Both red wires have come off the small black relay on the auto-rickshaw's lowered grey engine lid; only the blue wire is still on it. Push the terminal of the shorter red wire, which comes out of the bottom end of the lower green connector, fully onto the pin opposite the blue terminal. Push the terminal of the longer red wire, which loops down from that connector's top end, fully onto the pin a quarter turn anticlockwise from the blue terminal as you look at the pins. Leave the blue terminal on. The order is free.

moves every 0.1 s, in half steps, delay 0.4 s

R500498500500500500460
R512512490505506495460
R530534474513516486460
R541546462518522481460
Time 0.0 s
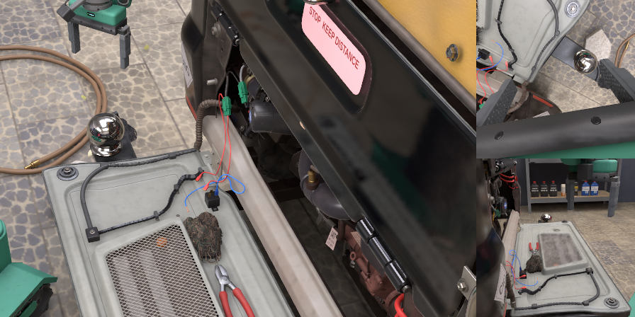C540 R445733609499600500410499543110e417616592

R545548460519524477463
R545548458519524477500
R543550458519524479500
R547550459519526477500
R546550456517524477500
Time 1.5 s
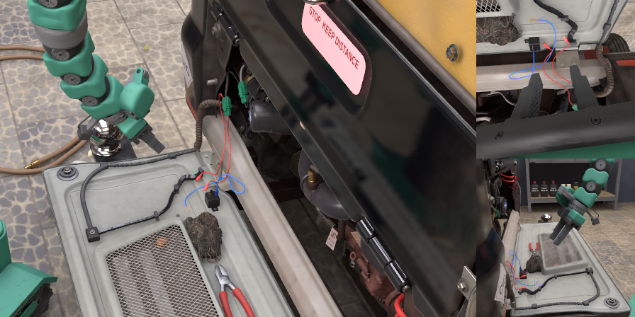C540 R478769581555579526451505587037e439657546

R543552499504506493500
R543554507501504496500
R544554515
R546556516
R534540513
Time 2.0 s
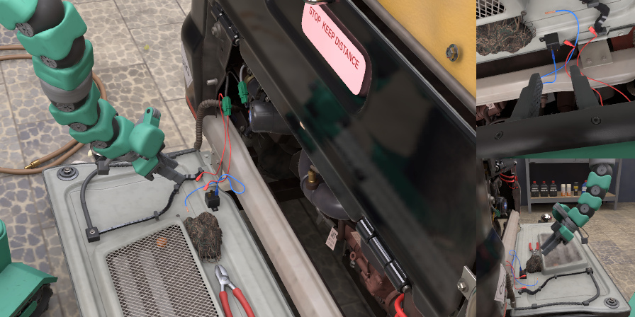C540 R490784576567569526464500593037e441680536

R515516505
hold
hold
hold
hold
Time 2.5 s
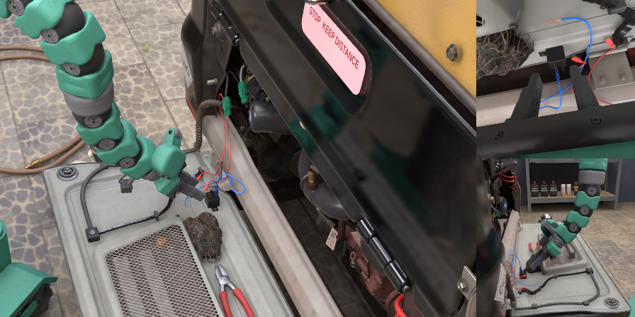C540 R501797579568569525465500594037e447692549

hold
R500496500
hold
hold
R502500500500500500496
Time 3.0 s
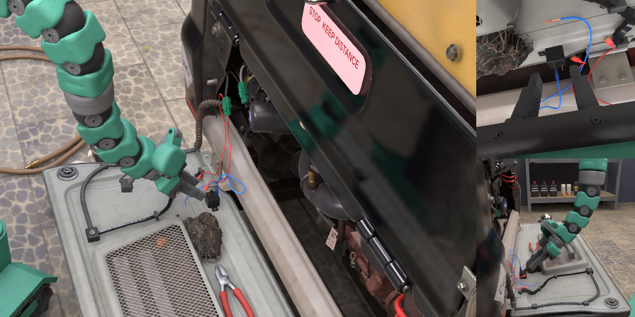C540 R501797579569568525466500594037e447693550

R515510505
R526520512
R526520512
R521520508
R519518508
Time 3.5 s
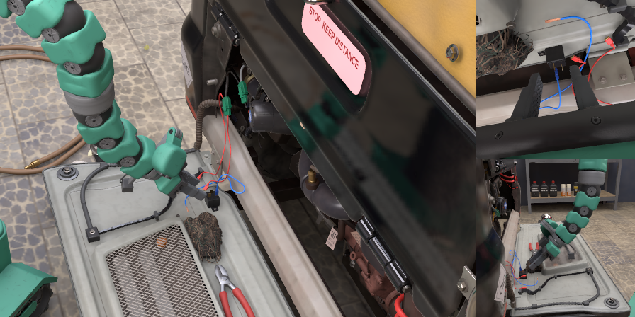C540 R502797579568568525466500594037e447693551

R519514508
R510506502
hold
R498500500
R498500500500500500495
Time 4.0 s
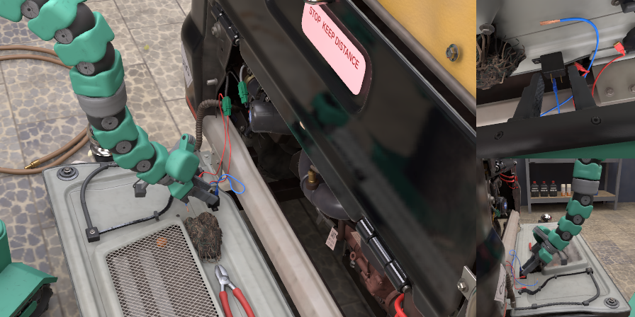C540 R509803582569568525465500594033e451699560

hold
hold
R500498500500500500495
hold
R500498500500500500495
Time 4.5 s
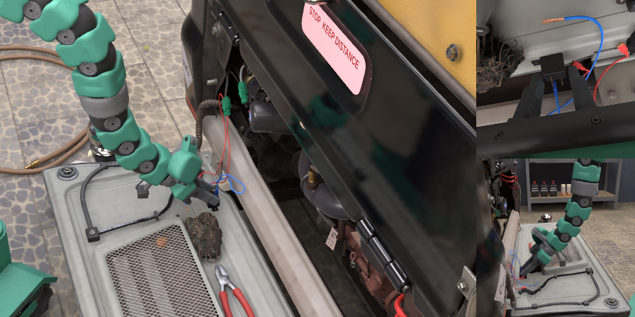C540 R509804582569568525466500594032e451700560

hold
hold
R498494500500492500500
R500490500500482500500
R500490500502472500500
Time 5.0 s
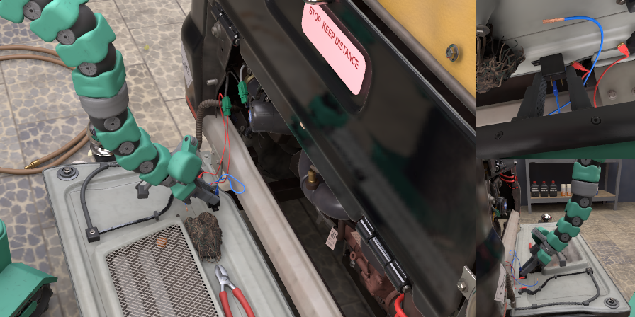C540 R509804582569568525466500594027e451700560

R500494498502466500500
R498498498500462500500
R496498497500462500500
R496498499502462500500
R496496497502462500500
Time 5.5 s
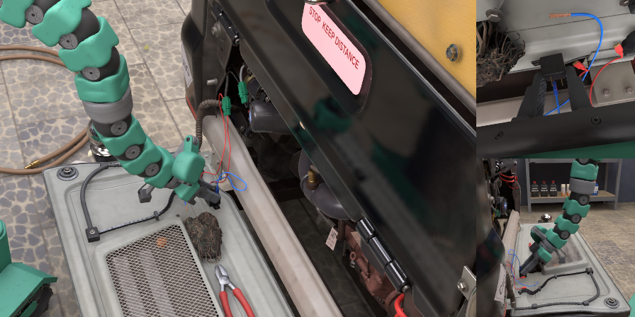C540 R509803582563568537449500586027e454699552

R496496497502464498500
R496496497502466498500
R498500498500476500500
R500504498500486500500
hold
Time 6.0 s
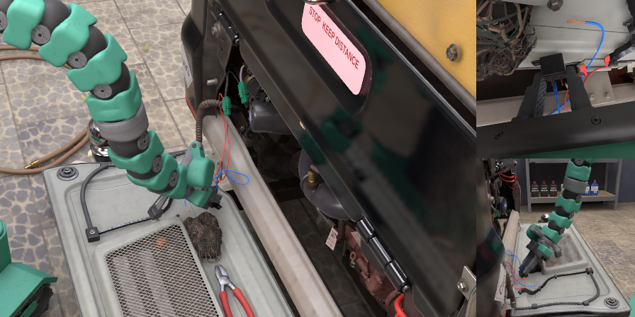C540 R508803582548569555424500565027e459700542

R500500498
hold
hold
R500500498500500500510
R500498498500500500508
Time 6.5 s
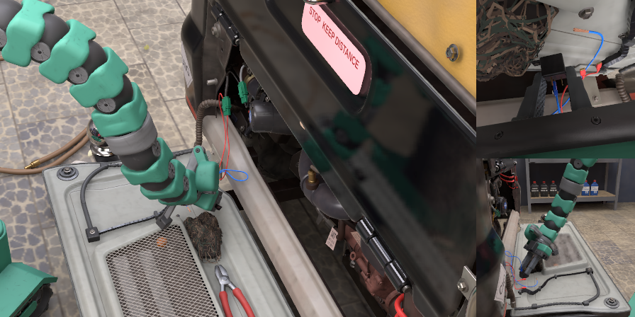C540 R508804581539568562415500553027e461702536

hold
hold
hold
hold
hold
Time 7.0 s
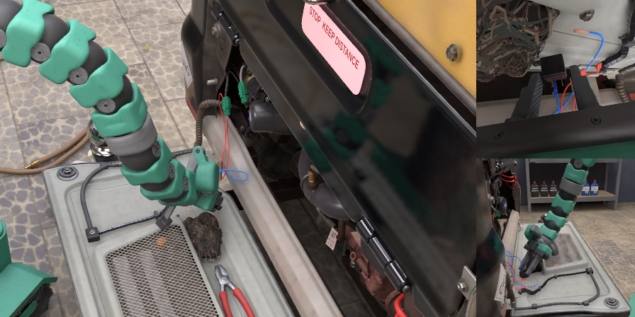C540 R508804581538568562415500553035e461702535

R491480484
R480462469500500500495
R479460475
R481466492498498502500
R488478520493494503495
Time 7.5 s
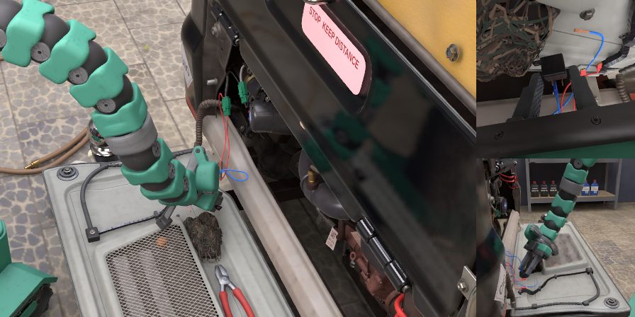C540 R508804581538568562415500553035e461702535

R490490547491492504500
R494496560491492504495
R495496554491494504500
R497496534495496503495
R500496510
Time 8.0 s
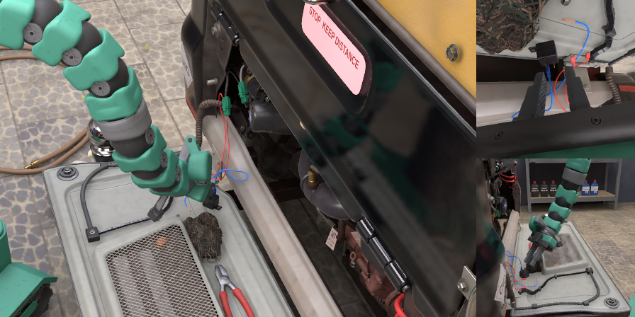C540 R503796580537570561414501551025e459692534

R500496500500500500497
hold
R500500502
R504514509500502500500
R508526518502504500500
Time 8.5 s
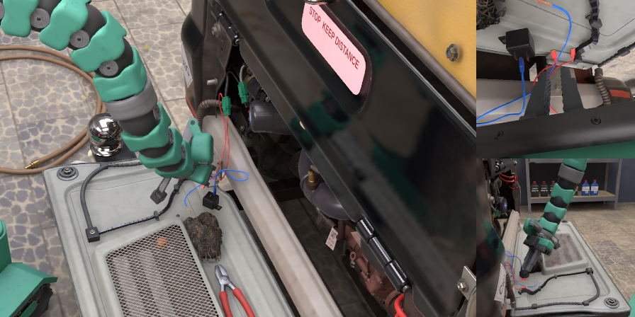C540 R502796589532574559412501547012e460690545

R510526520
R509520516500502500500
R507516514
R504512511
R503504507
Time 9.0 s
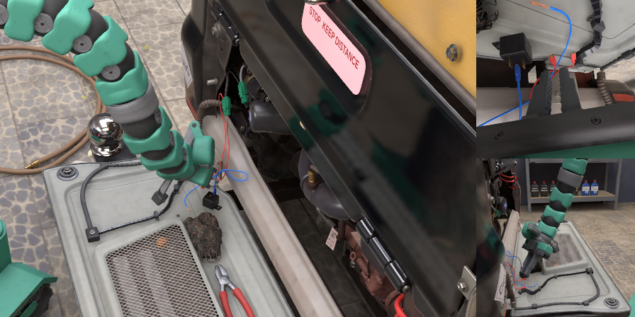C540 R503800592533574559413500549012e461693547

R502498502500500500500
hold
R500498498500500500488
hold
hold
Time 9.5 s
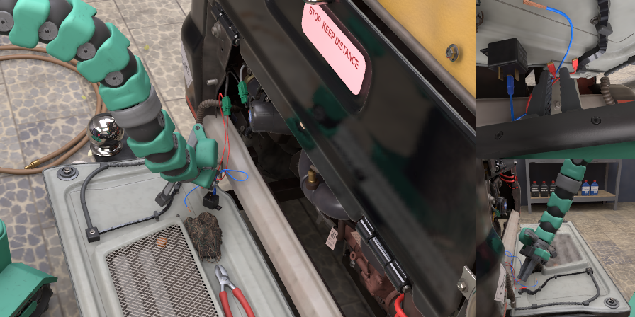C540 R505803595533574558413500549012e461698550

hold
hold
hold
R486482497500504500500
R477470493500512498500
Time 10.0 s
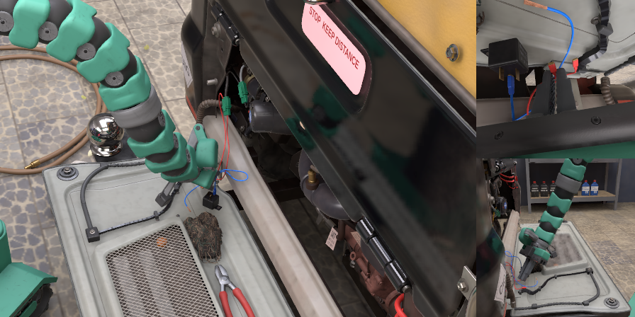C540 R505803595533574558413500549005e461698550

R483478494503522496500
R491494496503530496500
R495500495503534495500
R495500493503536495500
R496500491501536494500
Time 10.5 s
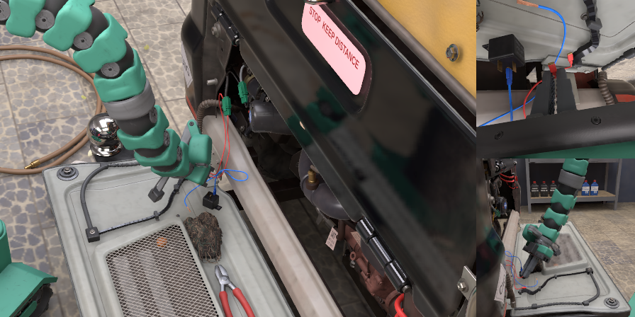C540 R502799594538573556416501555005e460694550

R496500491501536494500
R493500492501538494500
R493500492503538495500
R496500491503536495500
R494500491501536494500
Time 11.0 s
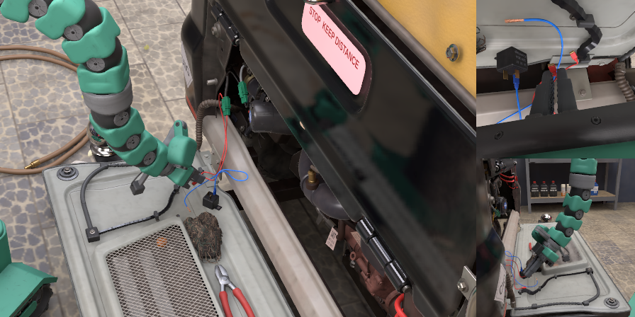C540 R501800592558569543438503579006e454694555

R492500490501536494500
R489500492501536494500
R491500492502536492500
R492500490504536493500
R491500492503536495500
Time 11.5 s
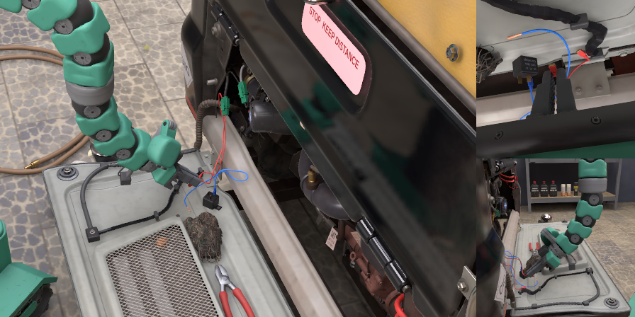C540 R499800590573565522469503595005e448697565

R491498492501536494500
R491500494501532494500
R493506494503526495500
R498516500501516496500
R498524502
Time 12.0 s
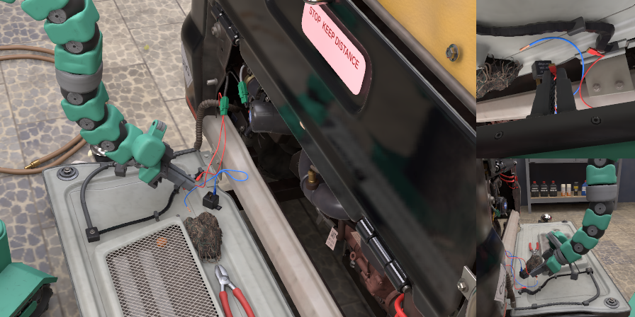C540 R496801587579561497502501600005e441700580

R496518501500502500500
hold
hold
hold
R496504501500500500506
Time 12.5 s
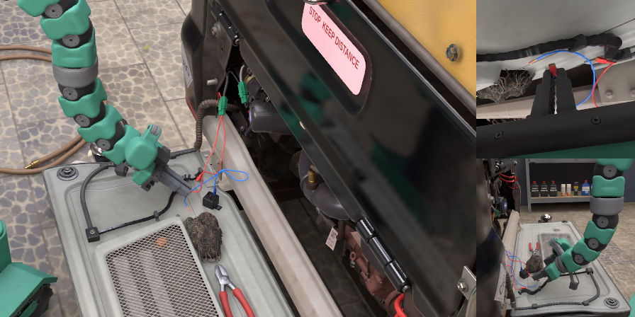C540 R495806586580559485519500598005e436706594

R489508502
R485508503
R485504503
R485498503
R487494501
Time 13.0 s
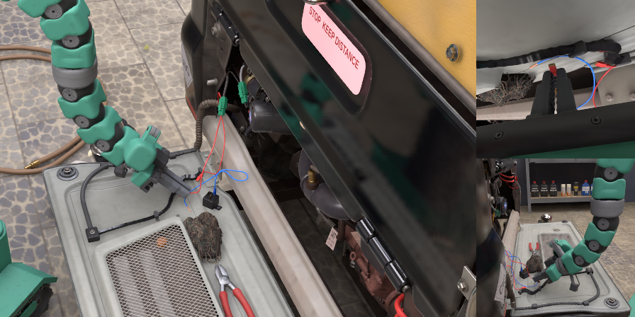C540 R494807586580559485519500598005e435707595

R485494501
R481494502
R485498503502500502506
R489498502
R494486501
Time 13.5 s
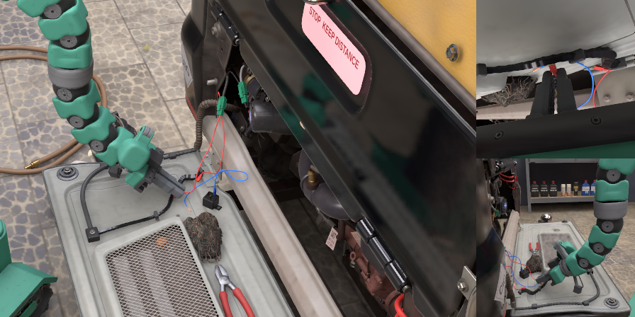C540 R491807587580558485519500598006e434708597

R500466498
R518448492
R528448485
R520464490
hold
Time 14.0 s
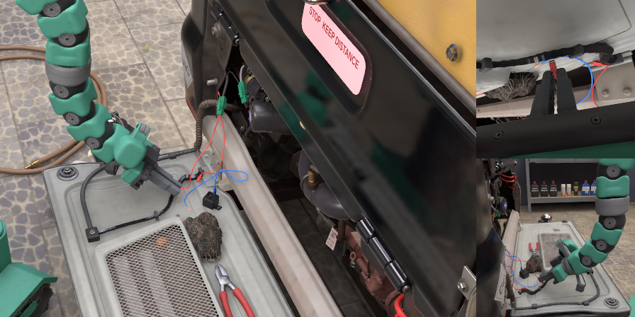C540 R489804587580558485519500598006e434706595

hold
hold
hold
hold
R494520507
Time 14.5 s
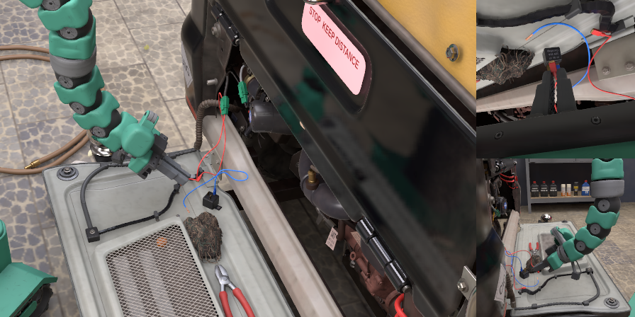C540 R493796585579559485519499598005e437697587

R491540514
R489542514
R494530511
R495524505
R496518501
R498508502
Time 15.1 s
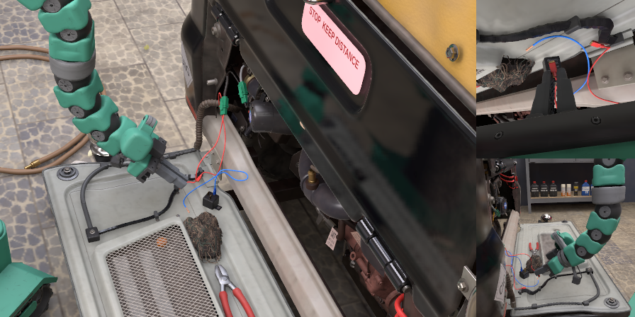C540 R492801587579559485519500598005e436701592

hold
hold
R496498499
R494498501
R494496501
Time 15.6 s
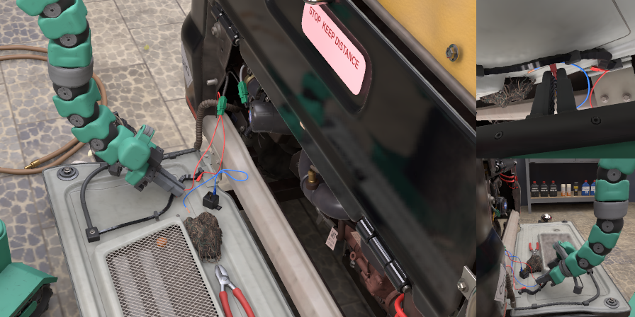C540 R491807588580559485519500598005e434708597

R492496500
R492496500
R492496500
R494498501
R496498501500500502500
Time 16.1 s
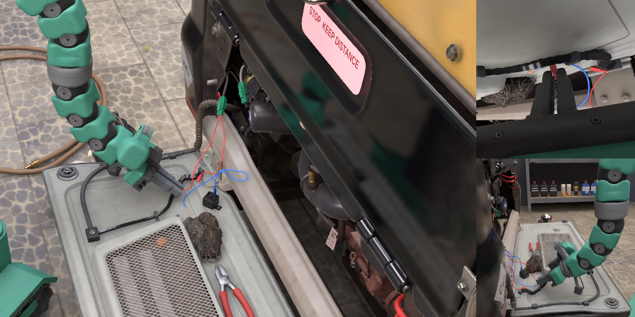C540 R490807588580558485519500598005e433708598

hold
hold
R500486500
R504474499
R511464494
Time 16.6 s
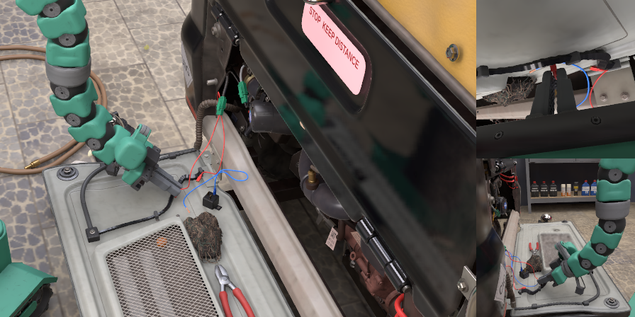C540 R489807588580558485519500598005e433708598

R517458489
R522454482
R524456481
R513474484
R504492493
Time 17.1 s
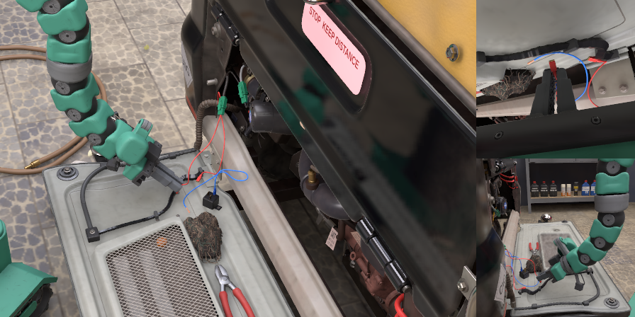C540 R490803588579559485519500598005e434703594

R500498500
hold
hold
hold
R509496496496510491490
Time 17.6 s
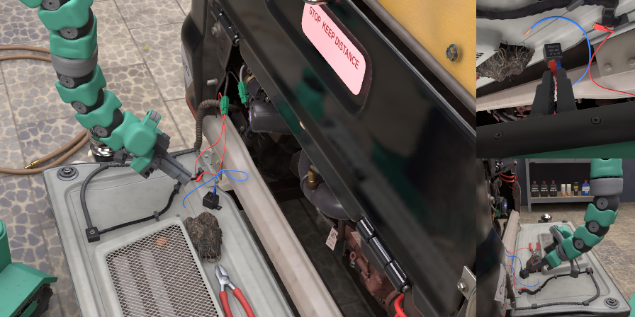C540 R495794584579559485519500598005e438696586

R518494492493520484500
R520494492492524480500
R522490492492526478500
R522490494492526480500
R522490494492524480500
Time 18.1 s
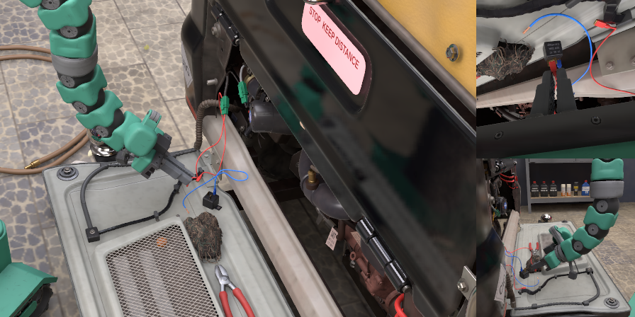C540 R496795584581555480523501597005e437697588

R520490494492524478500
R515492495492524480500
R510492500497514487500
hold
hold
